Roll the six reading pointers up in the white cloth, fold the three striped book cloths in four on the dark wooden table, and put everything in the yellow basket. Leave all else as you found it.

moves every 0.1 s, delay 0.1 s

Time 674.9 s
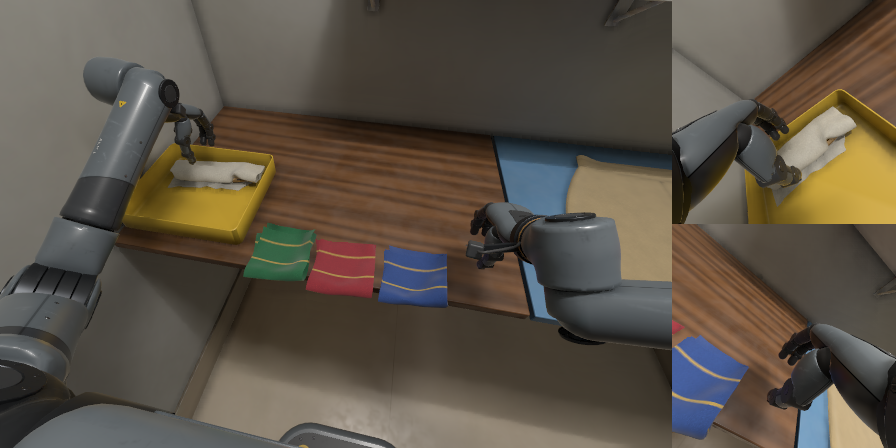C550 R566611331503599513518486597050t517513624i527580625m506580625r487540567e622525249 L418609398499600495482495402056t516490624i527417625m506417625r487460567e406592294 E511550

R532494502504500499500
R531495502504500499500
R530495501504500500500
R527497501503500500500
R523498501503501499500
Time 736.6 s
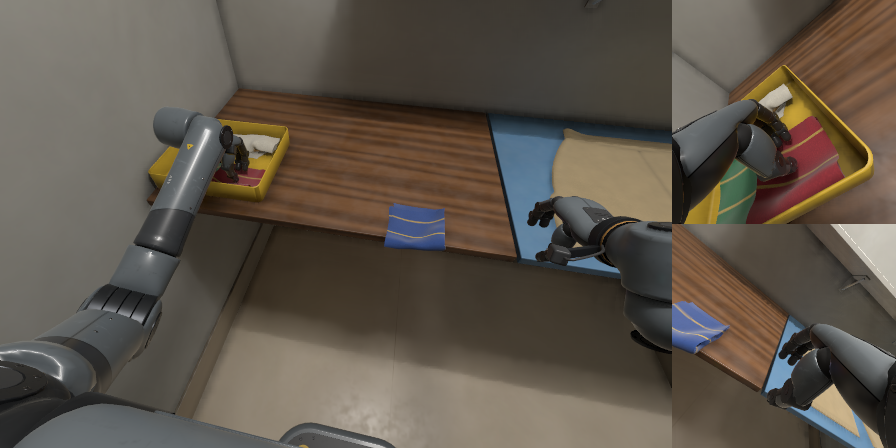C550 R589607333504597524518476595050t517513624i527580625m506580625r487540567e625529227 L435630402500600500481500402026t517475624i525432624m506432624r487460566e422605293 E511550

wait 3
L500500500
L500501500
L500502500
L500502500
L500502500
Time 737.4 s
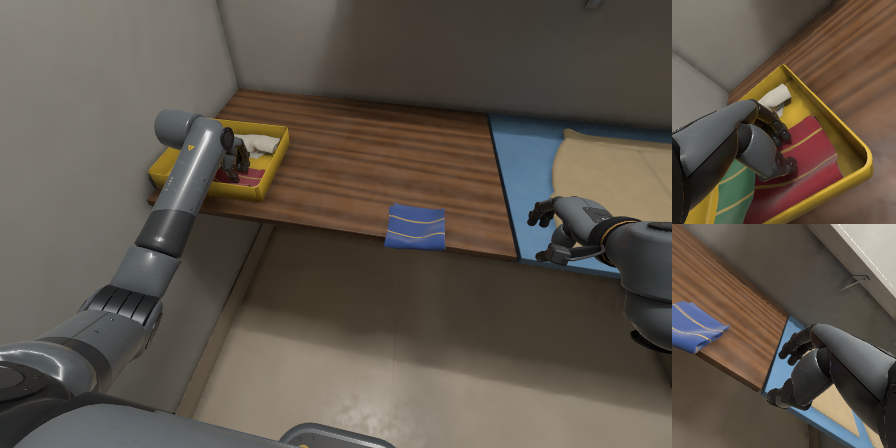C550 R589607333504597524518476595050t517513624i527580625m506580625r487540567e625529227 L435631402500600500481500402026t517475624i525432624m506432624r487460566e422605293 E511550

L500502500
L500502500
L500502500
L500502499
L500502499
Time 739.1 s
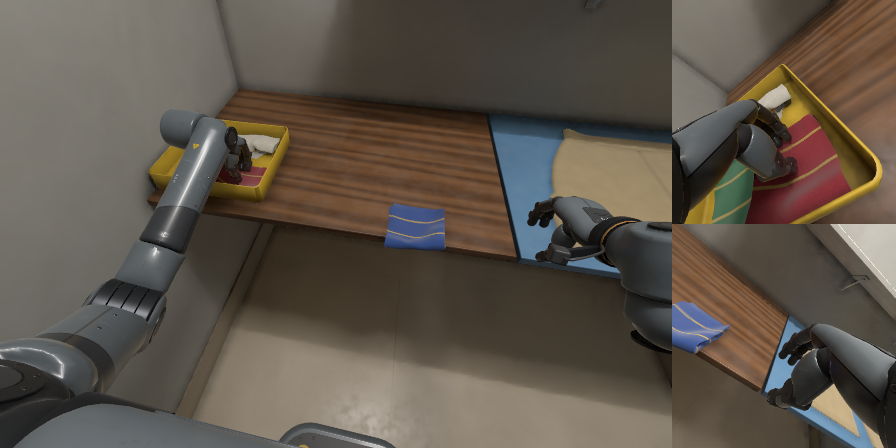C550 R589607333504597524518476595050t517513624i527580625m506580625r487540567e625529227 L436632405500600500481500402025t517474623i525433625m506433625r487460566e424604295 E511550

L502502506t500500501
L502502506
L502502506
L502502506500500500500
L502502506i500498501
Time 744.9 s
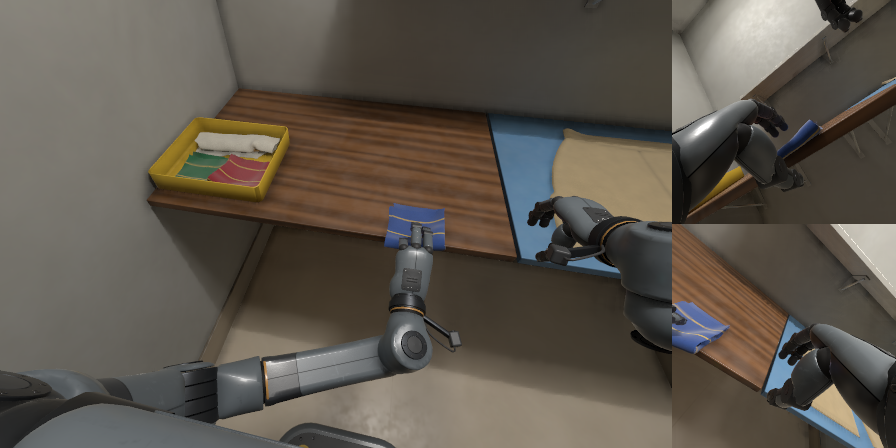C550 R589607333504597524518476595050t517513624i527580625m506580625r487540567e625529227 L542635345516553583490585448069t516496624i527410625m506410625r487460566e446620271 E511550

L503499516
L503499516
L503499512
L502498508
L501498504t501498500i500501500m500501500
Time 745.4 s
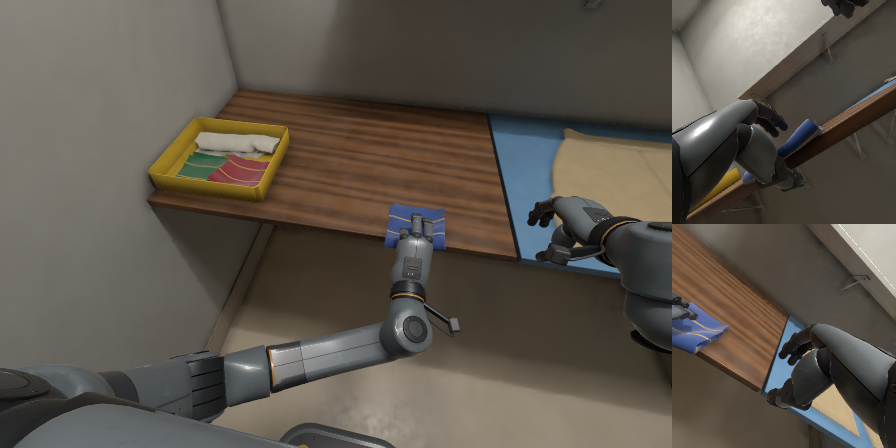C550 R589607333504597524518476595050t517513624i527580625m506580625r487540567e625529227 L544635352516553583490585448069t516496624i527410625m506410625r487460566e448619275 E511550

Lt501492500i500504500m500504500r500500499
L499498499t500496500i500505500r500500501
Lt500495500i500503500r500500501
L499499498t500499500r500500501
L499498498i500501500m500501500
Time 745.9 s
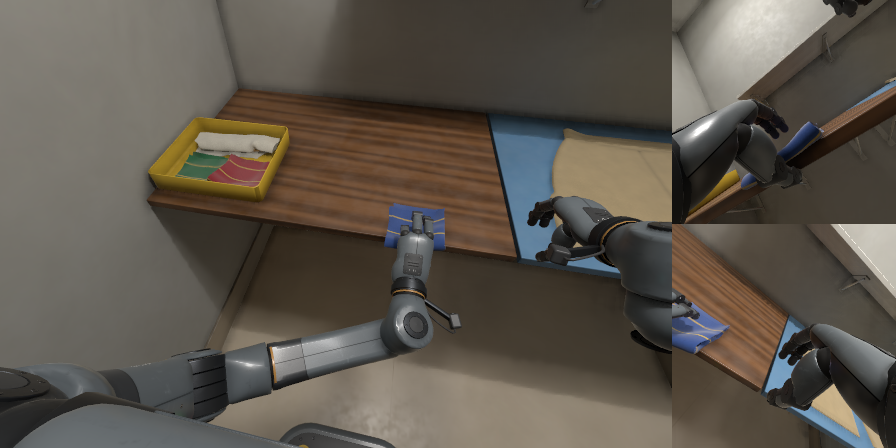C550 R589607333504597524518476595050t517513624i527580625m506580625r487540567e625529227 L544634352516553583490585448060t517491624i527415625m506414625r487460567e448619275 E511550

L500498498t500494500i500504500m500504500r500500498
L500498499t500497500i500505500r500500499
L500498498t500496500i500505500m500505500r500500501
Lt500497500i500505500m500505500r500500501
L499499498t500496500i500505500m500505500
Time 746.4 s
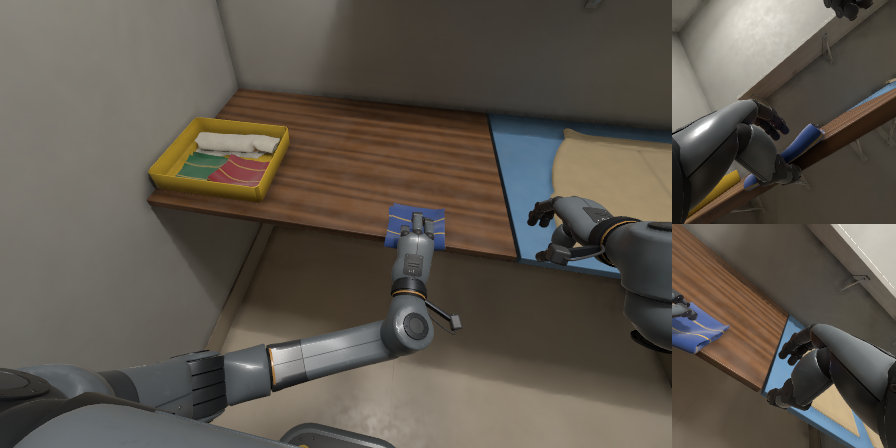C550 R589607333504597524518476595050t517513624i527580625m506580625r487540567e625529227 L544633352516553583490585448051t517486624i527419625m506418625r487460566e448619275 E511550

Li500505500m500505500
L500499498t500497500i500505500m500505500
Lt500496500i500505500m500505500
L500499498t500496500i500505500m500505500
Lt500496500i500505500m500505500
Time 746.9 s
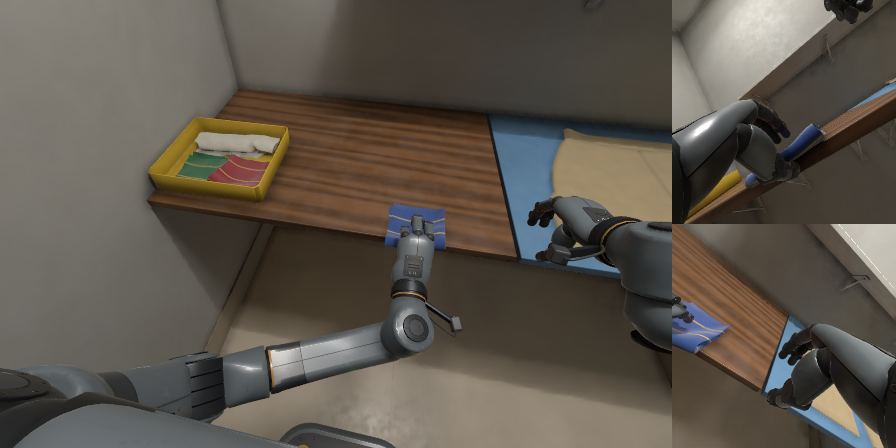C550 R589607333504597524518476595050t517513624i527580625m506580625r487540567e625529227 L544633351516553583490585448039t517482624i526427625m506426625r487460567e448620274 E511550

L499499499t500496500i500505500m500505500
L499500498t500496500i500505500m500505500
Lt500495500i500505500m500505500
L500500498t500495500i500504500m500505500
Lt500495500i500505500m500505500
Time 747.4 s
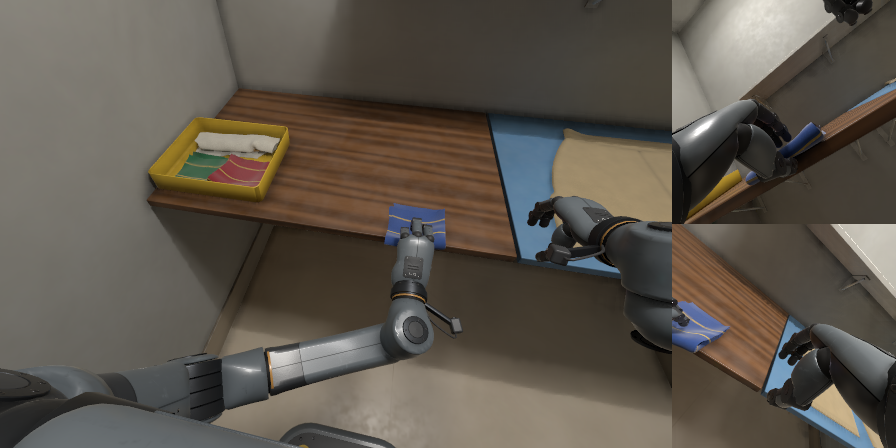C550 R589607333504597524518476595050t517513624i527580625m506580625r487540567e625529227 L543633350516553583490585448026t517476624i525434625m506433625r487460567e447620274 E511550

L500500498t500495500m500505500
L499500498t500495500i500505500m500505500
L499500498t500495500i500504500m500504500
L500501498t500495500i500505500m500505500
Lt500495500i499505500m500505500
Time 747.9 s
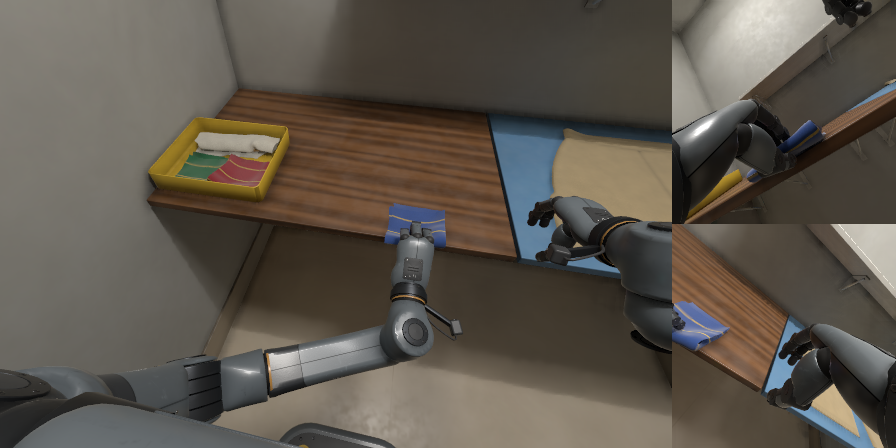C550 R589607333504597524518476595050t517513624i527580625m506580625r487540567e625529227 L543633349516553583490585448011t517468624i525441625m506441625r487460567e447620273 E511550

L500501499t500495500i499506500m500505500
Lt500494500i499506500m500506500
Lt500494500i499506500m500506500
Li499507498m500506499
Lt500491497m500504498
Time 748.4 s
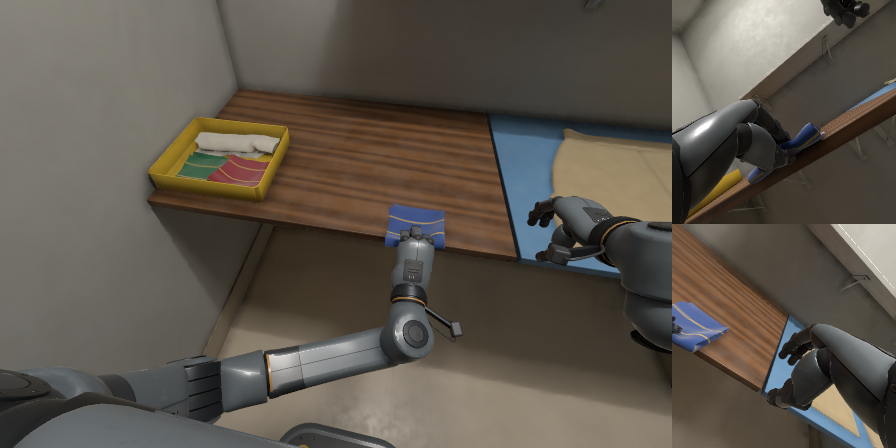C550 R589607333504597524518476595050t517513624i527580625m506580625r487540567e625529227 L543633348516553583490585448001t517465625i524447626m506447626r487460567e447620273 E511550

Lt501481494i499509497m500508496r500500497
Lt503473491i499511496m500512494
Lt503471490i499512495m500512494r500500497
Lt503472490r500500497
Lr500500497
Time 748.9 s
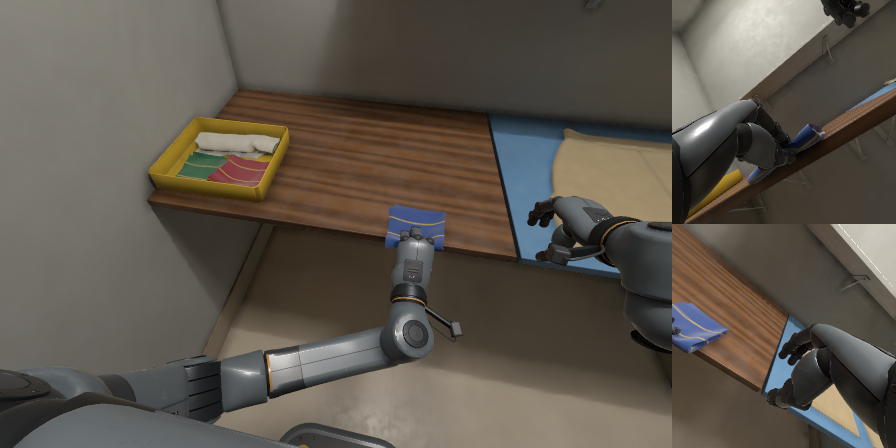C550 R589607333504597524518476595050t517513624i527580625m506580625r487540567e625529227 L543633348516553583490585448000t517465625i524449625m506449626r487460564e447620273 E511550

Lr500500497
Lr500500497
L500499500
L500498500499500500500r500499497
L500497501498500500500
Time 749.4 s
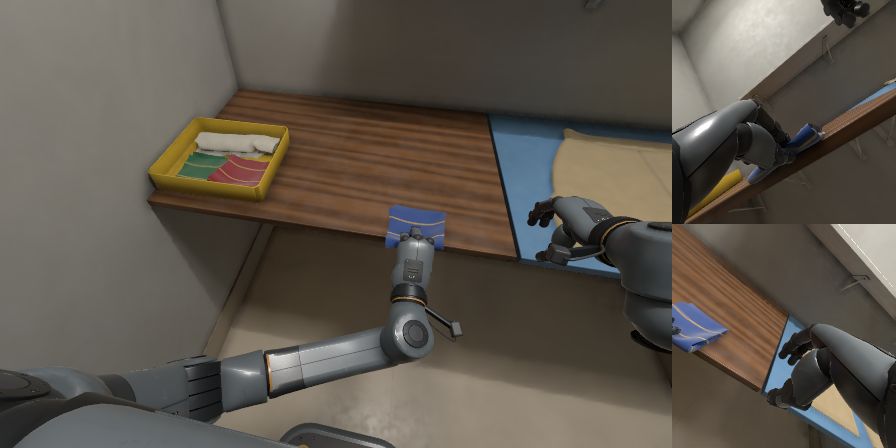C550 R589607333504597524518476595050t517513624i527580625m506580625r487540567e625529227 L543633348516553583490585448000t517465625i524449625m506449626r487460560e447620273 E511550

L500496501498500501500
L500494502497500501500r500499499
L500493502497500500500
L500492503496500500500r500499499
L500492503496500501500r500499499
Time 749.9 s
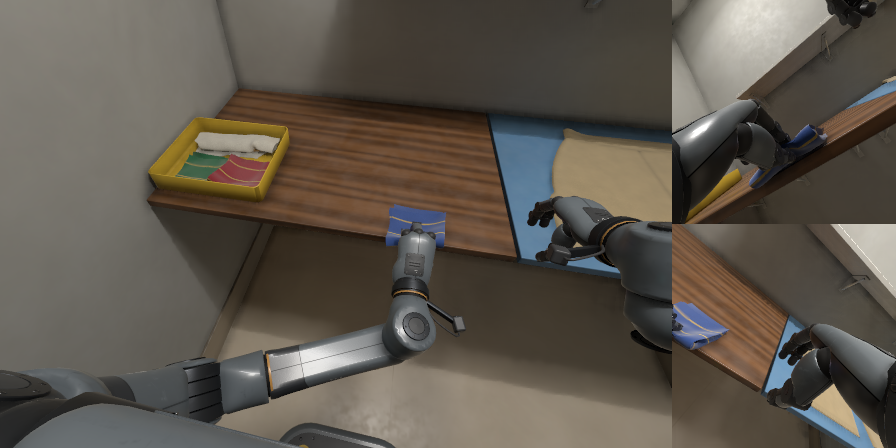C550 R589607333504597524518476595050t517513624i527580625m506580625r487540567e625529227 L543631349515557581490582444000t517465625i524449625m506449626r487458557e447620272 E511550

L500491503496500501500
L499490504495500501500
L499489504494500501500
L500488504494500501500
L500486505494500501500e505499503
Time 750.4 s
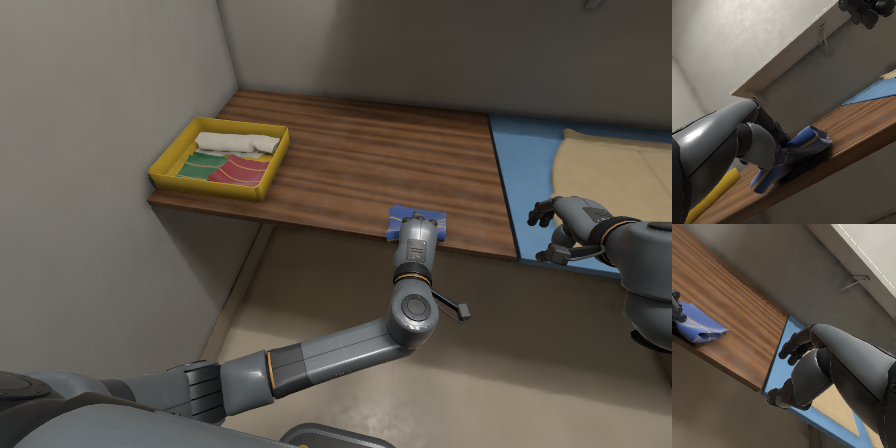C550 R589607333504597524518476595050t517513624i527580625m506580625r487540567e625529227 L543625351514565574488576436000t517465625i524449625m506449626r486457556e449621271 E511550

L500485506493500502500e503497510
L500485507493500502500e502494515
L500484508493500501500e502493518
L500482509492500501500e503492521
L499481510491501502500e503490523
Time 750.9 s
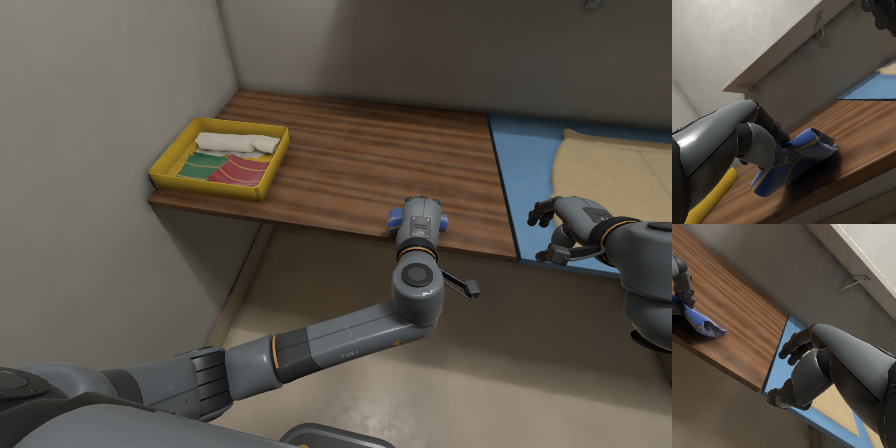C550 R589607333504597524518476595050t517513624i527580625m506580625r487540567e625529227 L543619354512574566487567427000t517465625i524449625m506449626r486457556e450618277 E511550

L499481510491501502500e503488523
L499482510491500502500e504487524
L498482510491500502500e504486524
L497482510491500502500e502485524
L497483510491501502500e501483524
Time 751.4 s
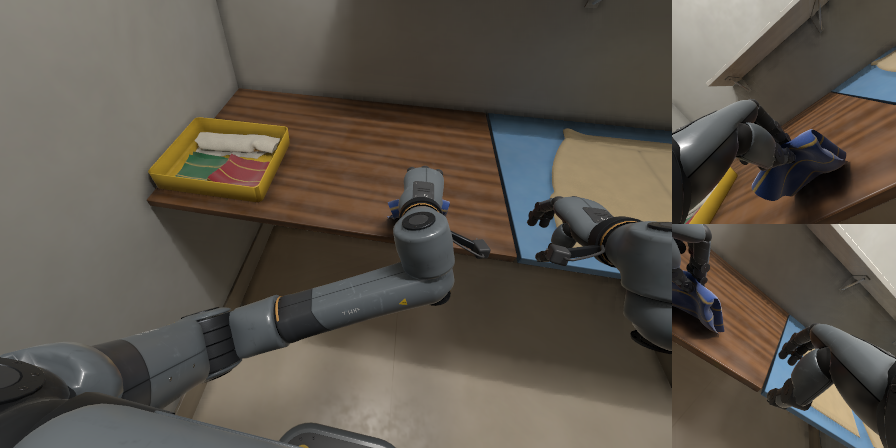C550 R589607333504597524518476595050t517513624i527580625m506580625r487540567e625529227 L542609360510584553484554417000t517465625i524449625m506449626r486457556e452612290 E511550

L497485510492501502500e500483522
L494485510494500501500e500487516
L491486511496500501500
L488487511497500501500
L485487511497500500500
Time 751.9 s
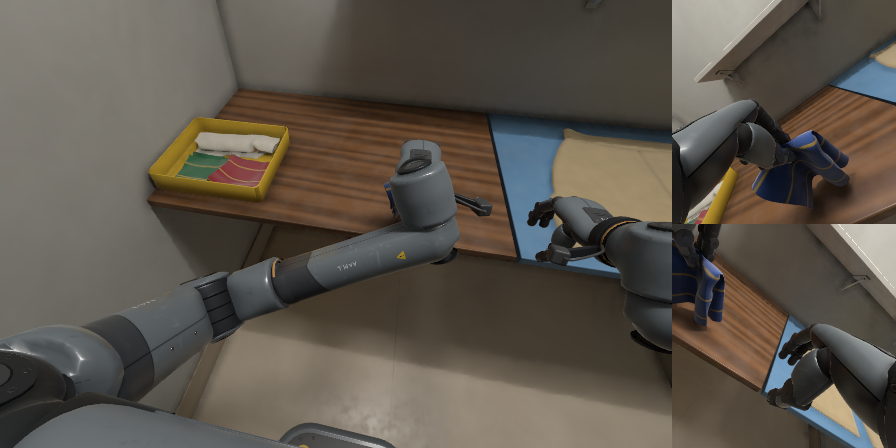C550 R589607333504597524518476595050t517513624i527580625m506580625r487540567e625529227 L539601365508591541483542411000t517465625i524449625m506449626r486457556e452605299 E511550

L482486512497500500500
L480487512497500501500
L478487512498500501500
L476488513498500501500
L474489513497500501500
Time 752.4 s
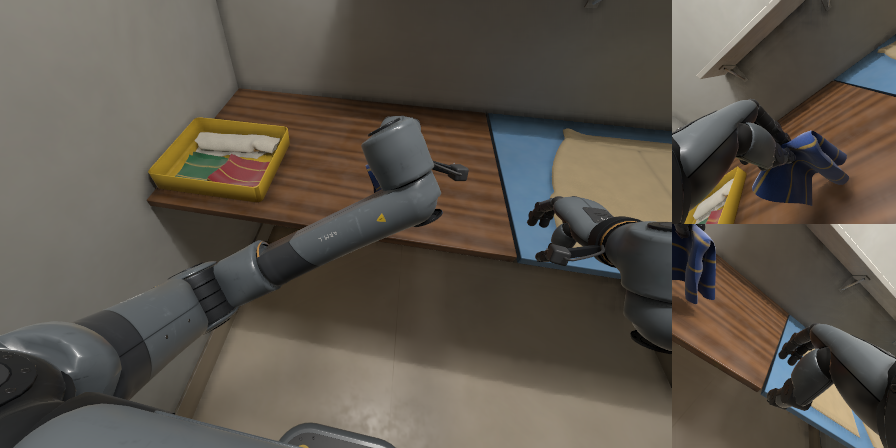C550 R589607333504597524518476595050t517513624i527580625m506580625r487540567e625529227 L528594372507593536483536409000t517465625i524449625m506449626r486457556e447602302 E511550

L473490513497500500500
L473490513497500500500e485495504
L473491513497500501500
L473493513497500501500
L474494512497500501500
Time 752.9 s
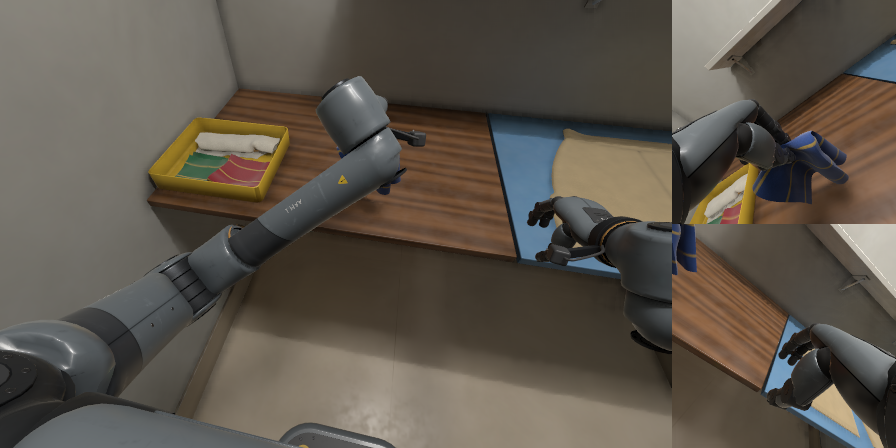C550 R589607333504597524518476595050t517513624i527580625m506580625r487540567e625529227 L513589379506595530482531406000t517465625i524449625m506449626r486457556e440600304 E511550

L475495512
L477496512499500500500
L477498512
L476498512
L475498512
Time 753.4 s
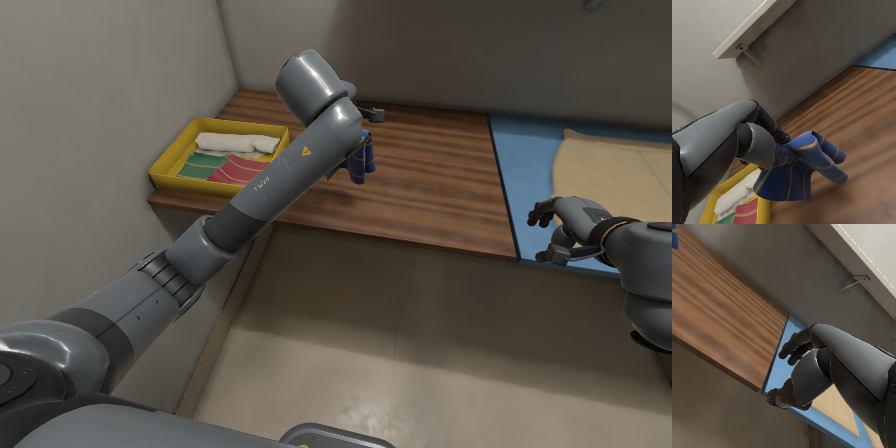C550 R589607333504597524518476595050t517513624i527580625m506580625r487540567e625529227 L501587385505596527482528406000t517465625i524449625m506449626r486457556e435599304 E511550

L475497511
L474498511
L475498511
L475498512e485496499
L474498512
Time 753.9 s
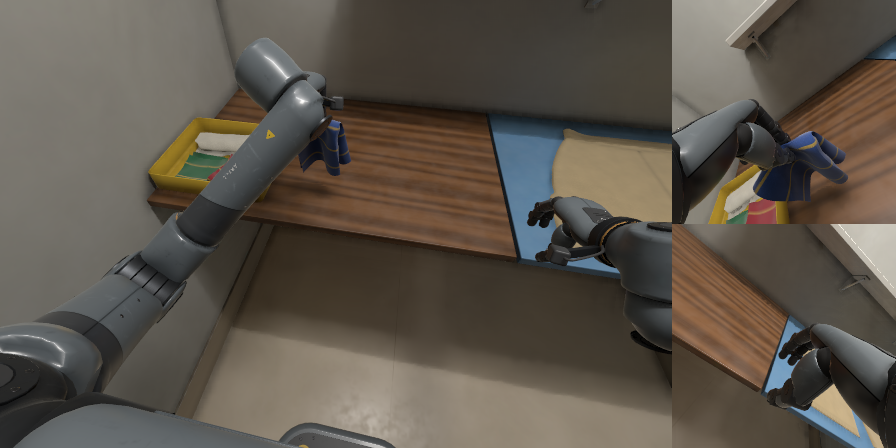C550 R589607333504597524518476595050t517513624i527580625m506580625r487540567e625529227 L488586391505596527482527406000t517465625i524449625m506449626r486457556e429599303 E511550

L474499512
L474499511
L474499511
L475499512
L476499512
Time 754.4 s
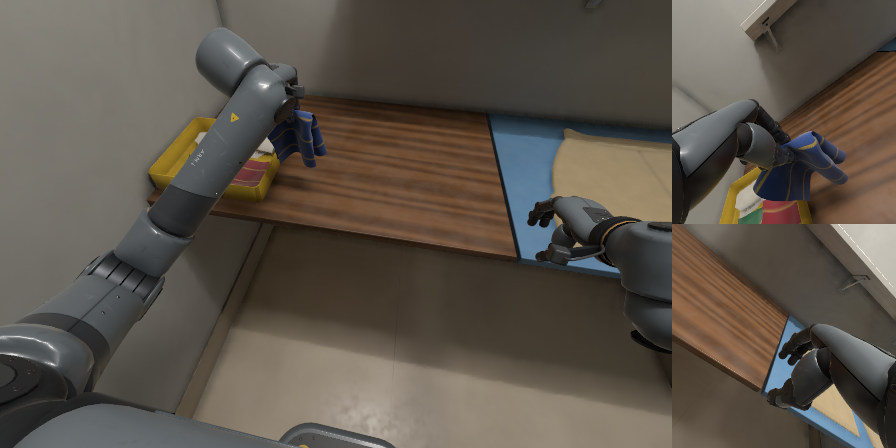C550 R589607333504597524518476595050t517513624i527580625m506580625r487540567e625529227 L472585398506596527482527406000t517465625i524449625m506449626r486457556e421596302 E511550

L476499512
L476499512501499501500
L477499513
L478499513500500500500
L478499513
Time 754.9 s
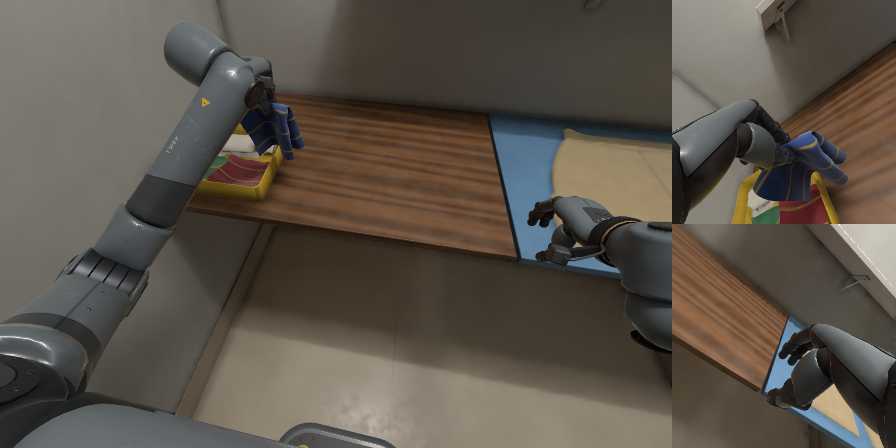C550 R590607333504597524518476595050t517513624i527580625m506580625r487540567e625529227 L460585404505596527482528406000t517465625i524449625m506449626r486457556e418594302 E511550

L480501513501500500500
L481502512502500500500
L483504512503500500500
L484506512503500499500
L486507511
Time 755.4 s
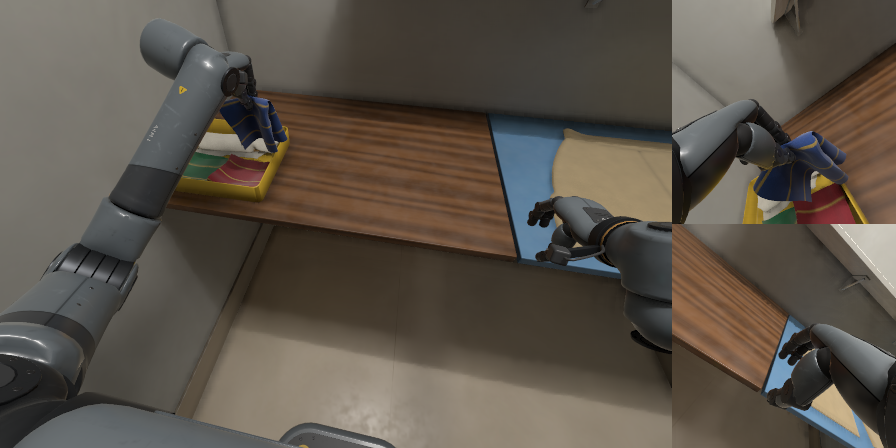C550 R589607333504597524518476595050t517513624i527580625m506580625r487540567e625529227 L449585411505596529482530406000t517465625i524449625m506449626r486457556e415592302 E511550

L488508510502499500500
L490508510503499500500
L490508509
L491507509502500500500
L492507508
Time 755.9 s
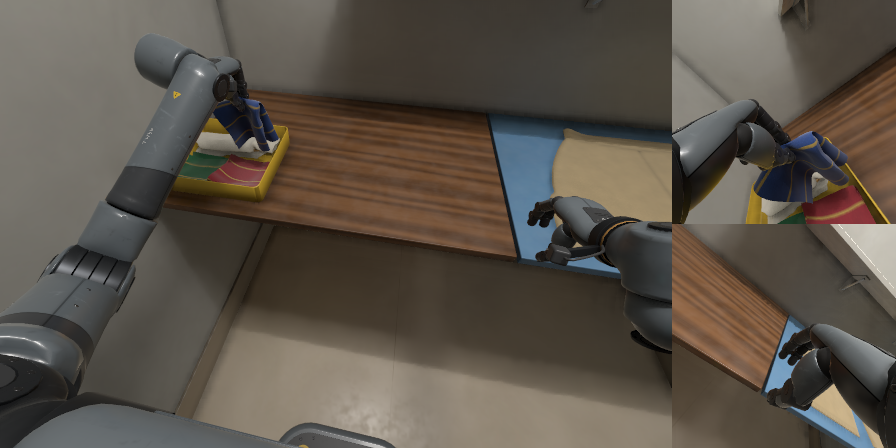C550 R589607333504597524518476595050t517513624i527580625m506580625r487540567e625529227 L443590417506594533483533407000t517465625i524449625m506449626r486457556e415592301 E511550

L493506507501500499500
L494505506501500499500
L495504505
L496504504501500500500
L497502503
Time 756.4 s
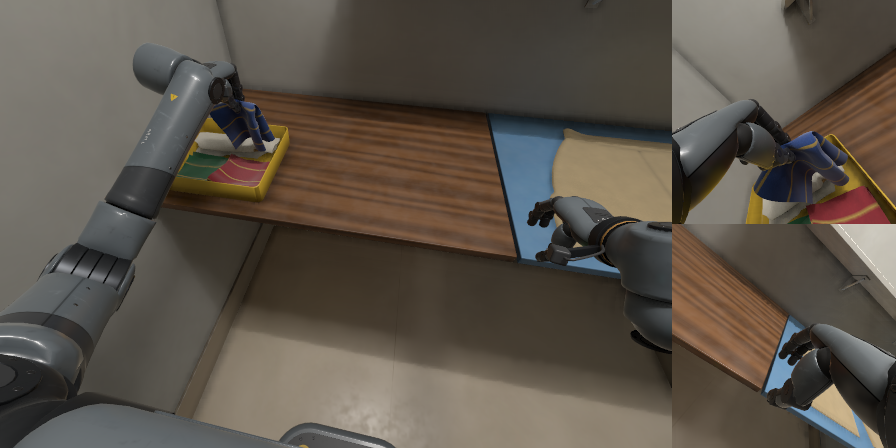C550 R590607333504597524518476595050t517513624i527580625m506580625r487540567e625529227 L439593421507594534483535408000t517465625i524449625m506449626r486457556e415592302 E511550

L498502502
L498501501
hold
hold
hold
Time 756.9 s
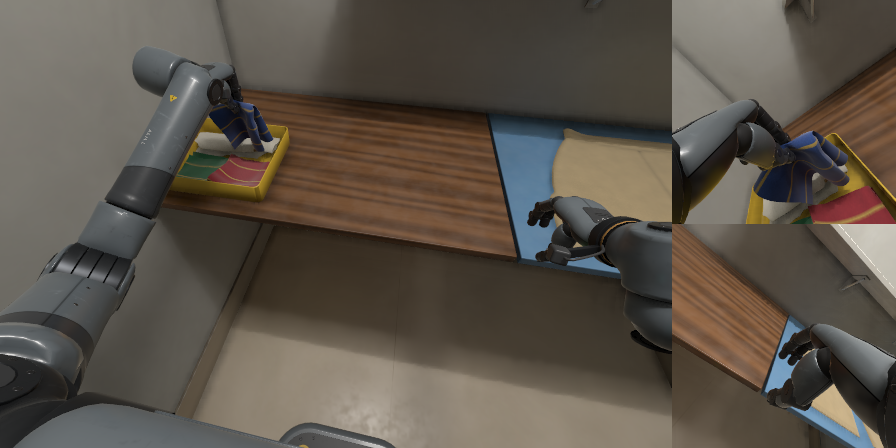C550 R590607333504597524518476595050t517513624i527580625m506580625r487540567e625529227 L438594422507593535483535408000t517465625i524449625m506449626r486457556e415592302 E511550

hold
L501500501501500500500
L501500502
L501501503501500500500
L501501505
L501502506502500500500
L501502506503500499500
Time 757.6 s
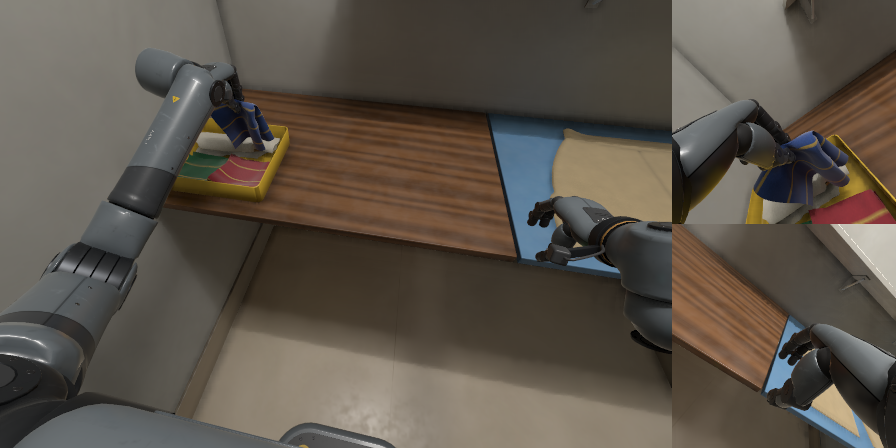C550 R590607333504597524518476595050t517513624i527580625m506580625r487540567e625529227 L438594423507593536483537409000t517465625i524449625m506449626r486457556e415592302 E511550

L501504506503500499500
L501505507503500499500
L502507508503500500500
L502508507503500500500
L501509506503500499500
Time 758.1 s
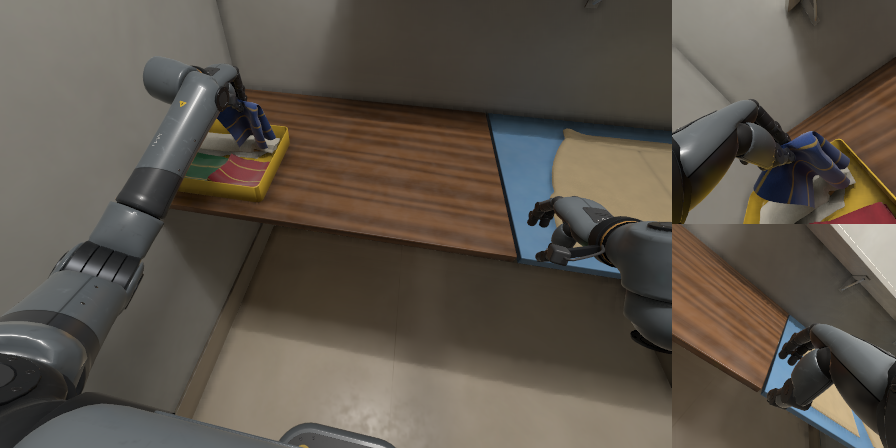C550 R590607333504597524518476595050t517513624i527580625m506580625r487540567e625529227 L439597428508591541483542411000t517465625i524449625m506449626r486457556e417592303 E511550

L501510505503500499500
L500512504
L500513502501500500500
L500511498
L499509493499500500500
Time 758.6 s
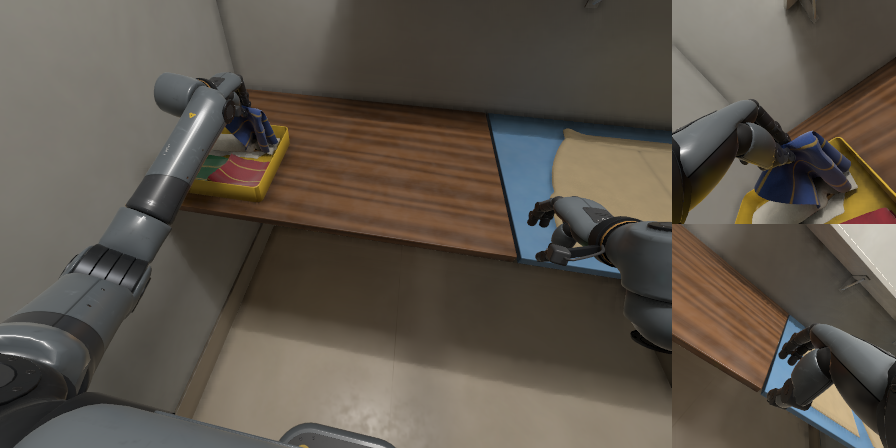C550 R590607333504597524518476595050t517513624i527580625m506580625r487540567e625529227 L440603430508589545483545413000t517465625i524449625m506449626r486457556e419594302 E511550

L498506490
L497505488498500501500
L497504488497500501500
L498504489497500500500
L498504489497500500500
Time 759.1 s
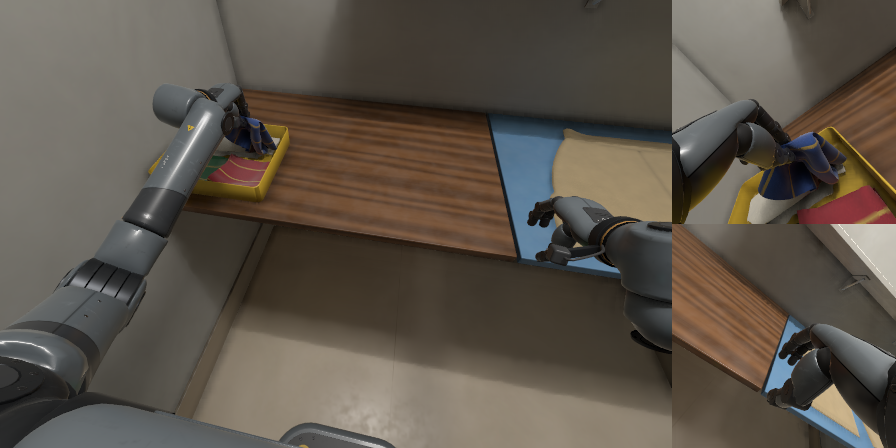C550 R590607333504597524518476595050t517513624i527580625m506580625r487540567e625529227 L439606425508590542483543411000t517465625i524449625m506449626r486457556e417597298 E511550

L498503489497500501500
L498503489497500501500
L498504490497500501500
L497504490497500501500
L498504491497500500500
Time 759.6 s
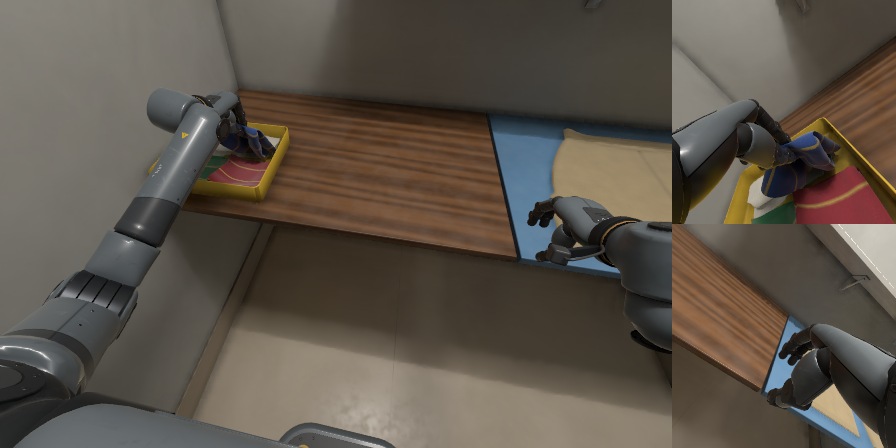C550 R589607333504597524518476595050t517513624i527580625m506580625r487540567e625529227 L438609419507593537483538409000t517465625i524449625m506449626r486457556e414599295 E511550

L498505492496500500500
L498505492496500501500
L499504493497500501500
L499505494498500500500
L499504495498500500500
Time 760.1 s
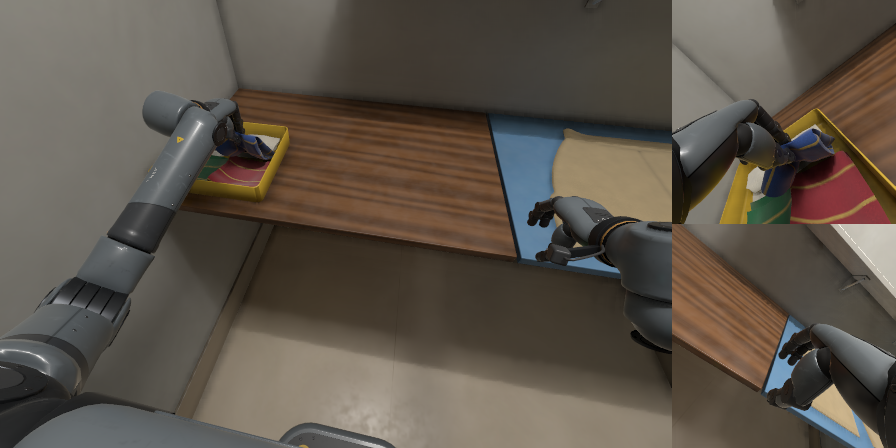C550 R589607333504597524518476595050t517513624i527580625m506580625r487540567e625529227 L437611414505595532482532407000t517465625i524449625m506449626r486457556e413600292 E511550

L499503496
L500502497499500500500
L500502498499500500500
hold
hold
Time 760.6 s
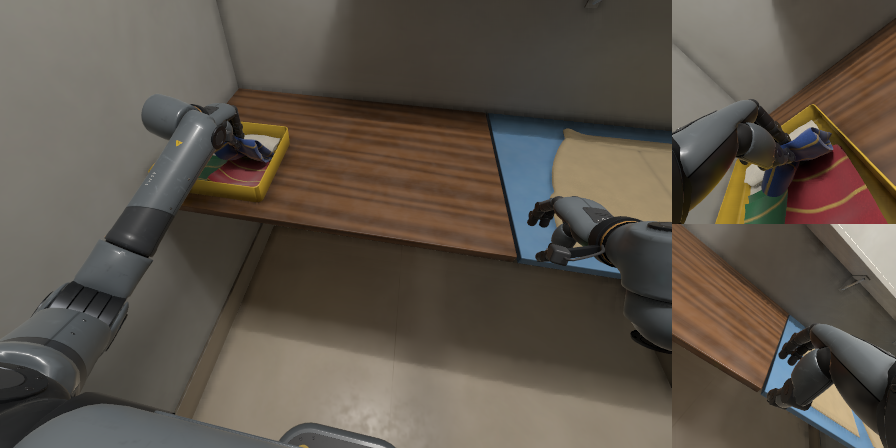C550 R590607333504597524518476595050t517513624i527580625m506580625r487540567e625529227 L436613412505595529482530406000t517465625i524449625m506449626r486457556e412600291 E511550

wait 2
L500500499
L499501498499500500500
L499503497
L499505496498500501500
L499506495498501501500
